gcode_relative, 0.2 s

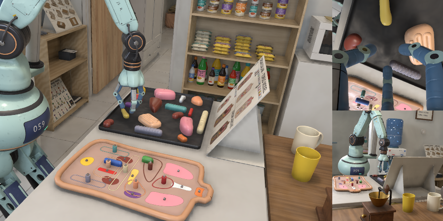R 337 153 75, -1 -1 -100, 100 2 -1, 42, tips 0 -29 146, 25 15 147, -25 14 146. Base. Camera 685 -869 582, -18 88 -43, 97 24 8

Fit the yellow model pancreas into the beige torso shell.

G91 G1 X-15.4 Y26.0 Z-4.0 A0.1 B0.0 C17.0 S42.2
